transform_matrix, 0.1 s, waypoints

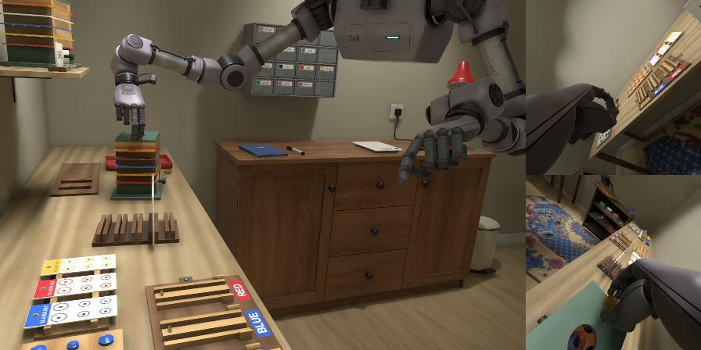R 567 -432 191, 0 0 -100, 33 94 0, 26, tips 18 26 124, 22 66 124, 5 68 125, -12 41 57, -27 39 52. L 472 387 220, 43 30 -85, -90 25 -36, 0, tips 32 -78 94, 26 -110 121, 5 -40 64, -11 -38 59, -27 -36 54. Base. Camera 1122 654 396, -68 -69 -26, -72 69 5
right matrix: -0.942 0.335 0.003 0.567 0.335 0.942 0.001 -0.432 -0.003 0.002 -1.000 0.191; gripper: 0.026; thumb: 0.018 0.026 0.124; index: 0.022 0.066 0.124; middle: 0.005 0.068 0.125; ring: -0.012 0.041 0.057; little: -0.027 0.039 0.052
left matrix: -0.111 -0.898 0.426 0.472 -0.920 0.255 0.298 0.387 -0.376 -0.359 -0.854 0.220; gripper: 0.000; thumb: 0.032 -0.078 0.094; index: 0.026 -0.110 0.121; middle: 0.005 -0.040 0.064; ring: -0.011 -0.038 0.059; little: -0.027 -0.036 0.054
base: 0.000 0.000 0.000

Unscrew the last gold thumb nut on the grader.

right matrix: -0.425 0.905 -0.005 0.568 0.905 0.425 0.000 -0.430 0.002 -0.005 -1.000 0.190; gripper: 0.025; thumb: 0.017 0.026 0.124; index: 0.022 0.065 0.124; middle: 0.005 0.067 0.125; ring: -0.012 0.042 0.057
left index: 0.027 -0.110 0.121; middle: 0.005 -0.040 0.065
